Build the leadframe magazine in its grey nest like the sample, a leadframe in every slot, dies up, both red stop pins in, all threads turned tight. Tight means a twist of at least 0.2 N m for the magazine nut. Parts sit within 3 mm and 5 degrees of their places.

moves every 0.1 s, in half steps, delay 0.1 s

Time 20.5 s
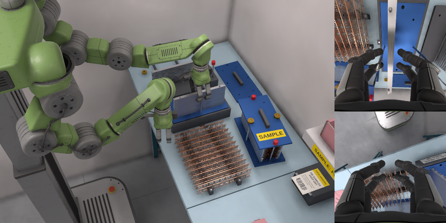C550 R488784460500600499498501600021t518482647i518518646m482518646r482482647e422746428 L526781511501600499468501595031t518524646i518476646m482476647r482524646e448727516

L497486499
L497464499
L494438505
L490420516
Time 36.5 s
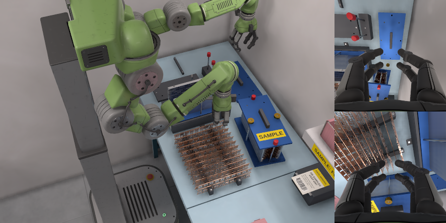C550 R543784480500600499498501600021t518482647i518518646m482518646r482482647e478746447 L577765570500600500594500533032t519524646i518476647m482476647r482524647e502711552

L501544497
L504574498
L504590500
L500602500
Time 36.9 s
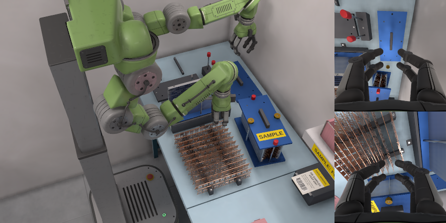C550 R543784480500600499498501600021t518482647i518518646m482518646r482482647e478746447 L577773570500600500594500533032t519524646i518476647m482476647r482524647e502715552

L499602498
L496600497
L496594497
L497576499
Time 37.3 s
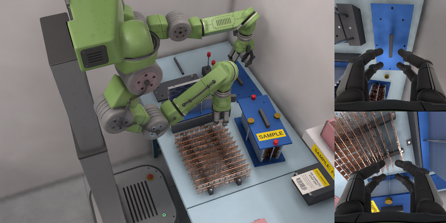C550 R543784480500600499498501600021t518482647i518518646m482518646r482482647e478746447 L578794569499600500594501533032t518524646i518476647m482476647r482524647e503724552

L500554500
L498528501
L497508499
hold
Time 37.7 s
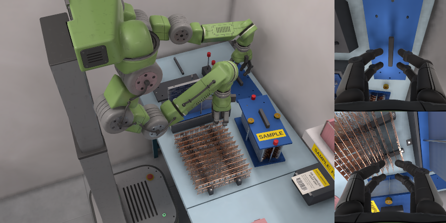C550 R543784480500600499498501600021t518482647i518518646m482518646r482482647e478746447 L578807570499600500594501533032t519524646i518476647m482476647r482524647e504728553

hold
hold
hold
hold
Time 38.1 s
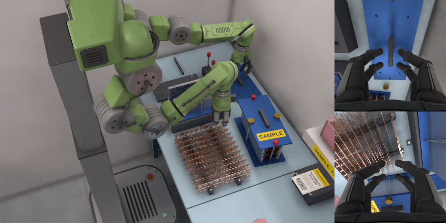C550 R543784480500600499498501600021t518482647i518518646m482518646r482482647e478746447 L578807569500600500594500533032t519524646i518476647m482476647r482524647e504728553

L496498502
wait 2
L497498499
hold
L499508498499502498500
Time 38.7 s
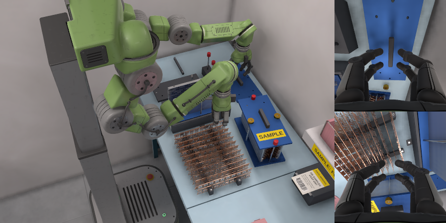C550 R543784480500600499498501600021t518482647i518518646m482518646r482482647e478746447 L578807570500600500594500533032t518524646i518476647m482476647r482524647e504728553

L502526499
L500538500
L500538500
L497528499
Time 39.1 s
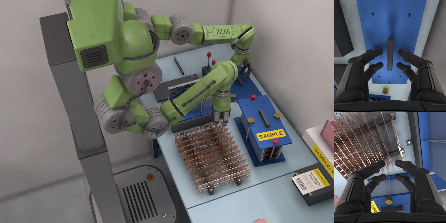C550 R543784480500600499498501600021t518482647i518518646m482518646r482482647e478746447 L578813570500600500595500532032t519524646i518476647m482476647r482524647e505728553

L497514499
hold
hold
hold
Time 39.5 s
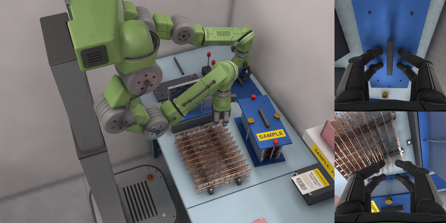C550 R543784480500600499498501600021t518482647i518518646m482518646r482482647e478746447 L578816570500600500595500532032t519524646i518476647m482476647r482524647e506728553

Lt500495500i500505500m500505500r500494500
hold
Li500505500m500505500r500494500
Lt500495500i500505500m500505500r500494500
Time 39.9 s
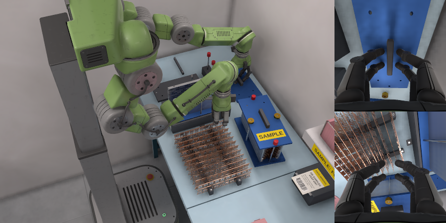C550 R543784480500600499498501600021t518482647i518518646m482518646r482482647e478746447 L578816570500600500595500532024t519520646i518480647m482480647r482520647e506728553

Li500505500m500505500r500494500
Lt500496500i500505500m500505500r500494500
Lt500496500i500505500m500505500r500494500
Lt500496500i500506500m500505500r500494499
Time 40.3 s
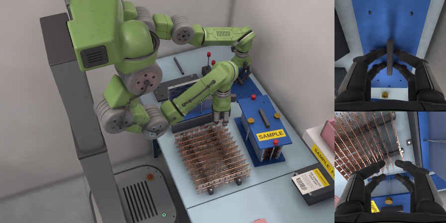C550 R543784480500600499498501600021t518482647i518518646m482518646r482482647e478746447 L578816570500600500595500532014t519515646i518485647m482485647r482514647e506728553

Lt500496500i500501499m500501499r500499499
Lt500499500i500503499m500502499r500496499
Lt500488494i500520490m500520491r500479490
Lt500477487i500536479m500536480r500463478
Lt500469480i500545467m500544468r500455466
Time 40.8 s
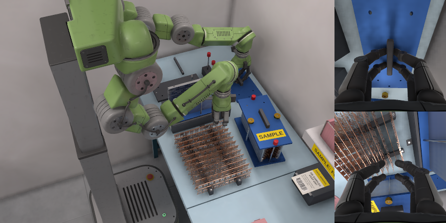C550 R543784480500600499498501600021t518482647i518518646m482518646r482482647e478746447 L578816570500600500595500532009t519512646i518487647m482487646r482512647e506728553

L497496499i500544469m500543469
Lr500456467
Lt500471482
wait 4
L497486499
L497468499
L498438501
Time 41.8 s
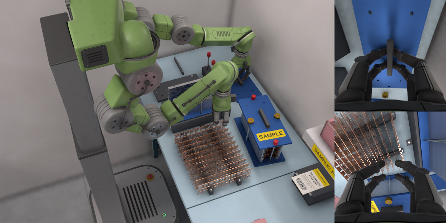C550 R543784480500600499498501600021t518482647i518518646m482518646r482482647e478746447 L578814570500600500595500532007t519511645i518488646m482488646r482511646e505729553

L497410499
L497388499
L497378499
L497378499
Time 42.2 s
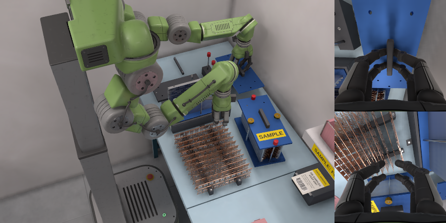C550 R543784480500600499498501600021t518482647i518518646m482518646r482482647e477746447 L578797570501600500595499532007t519511645i518488646m482488646r482511646e502727552

L497380499
L499382498
L500382500
Re503502501 L497396499e511432503
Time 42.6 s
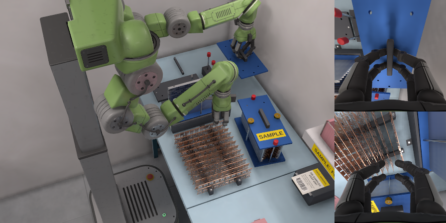C550 R543784480500600499498501600021t518482647i518518646m482518646r482482647e478746447 L578774570501600500595499532007t519511645i518488646m482488646r482511646e502719552

L497416499
L497446499
L497474499
hold
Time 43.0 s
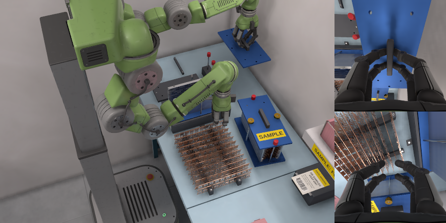C550 R543784480500600499498501600021t518482647i518518646m482518646r482482647e478747447 L578760570501600500595499532007t519511645i518488646m482488646r482511646e503709553

hold
hold
B497500500
L495492498 B488500500
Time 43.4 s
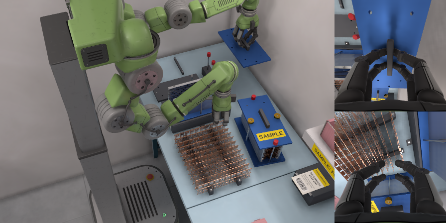C550 R543784480500600499498501600021t518482647i518518646m482518646r482482647e478747447 L578760570500600500595500532007t519511645i518488646m482488646r482511646e503709553

B474500500
B460500500
B449500500
B441501500
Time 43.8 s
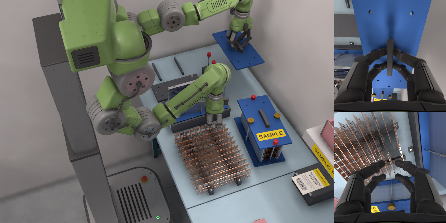C550 R533784476499600499498501600021t518482647i518518646m482518646r482482647e468746444 L568761566500600499595500532007t519511645i518488646m482488646r482511646e493709549

B435501500
B434500499
B437500499
B442500500
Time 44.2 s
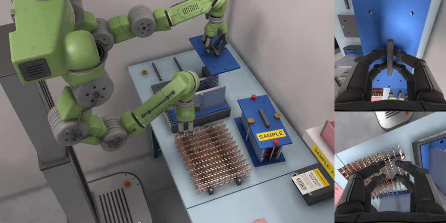C550 R503783466500600499499501600021t518482647i518518646m482518646r482482647e438747434 L538760556501600500595499532007t519511645i518488646m482488646r482511646e463709539

B450500500
B461500500
B474500500
B487500500
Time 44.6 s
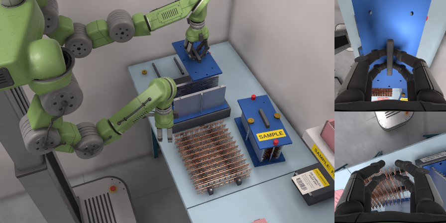C550 R488783460500600499498501600021t518482647i518518646m482518646r482482647e424747429 L523760551501600500595499532007t519511645i518488646m482488646r482511646e450709534

hold
hold
hold
hold
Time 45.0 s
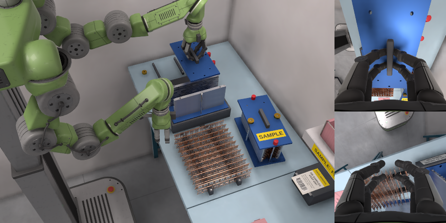C550 R487784460500600499499501600021t518482647i518518646m482518646r482482647e421747428 L522761550500600500595500532007t519511645i518488646m482488646r482511646e447709533

hold
hold
hold
hold
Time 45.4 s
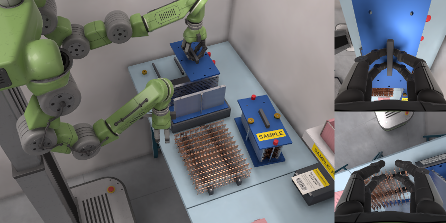C550 R486784460500600499498501600021t518482647i518518646m482518646r482482647e421747428 L521760550501600500595499532007t519511645i518488646m482488646r482511646e446709533

hold
hold
L498496492500488500500
L494498480500474500500
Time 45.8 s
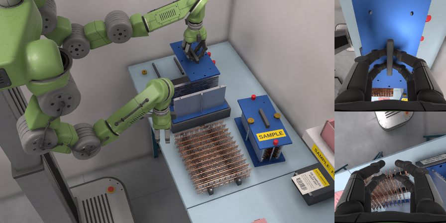C550 R487784460500600499499501600021t518482647i518518646m482518646r482482647e421747428 L522761550500600500594500533007t519511645i518488646m482488646r482511646e446709533

L495500469500462500500
L497502463501452502500
L500502462501446502500
L500500462500444500500
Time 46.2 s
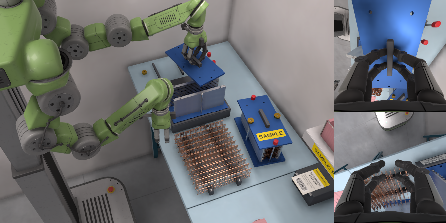C550 R486784460500600499499501600021t518482647i518518646m482518646r482482647e421747428 L522762544500600500581500559007t519511645i518488646m482488646r482511646e447711531

L500498462500444500500
L500496462500444500500
L498494462500446500500
L498492462500446500500
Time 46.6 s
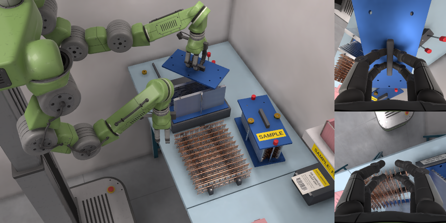C550 R487784460500600499499501600021t518482647i518518646m482518646r482482647e421747428 L523763536500600500551500586007t519511645i518488646m482488646r482511646e447715527

L498492462500444500500
L499492460500444500500
L498494462500444500500
L500494462500446500500
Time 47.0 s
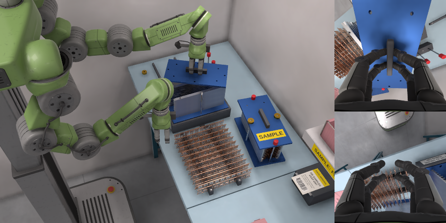C550 R486784460500600499498501600021t518482647i518518646m482518646r482482647e421747428 L523763528500600500514500599007t519511645i518488646m482488646r482511646e448717524

L499492464500446500500
L499494464500448500500
L497504472499460498500
L497510481499474498500
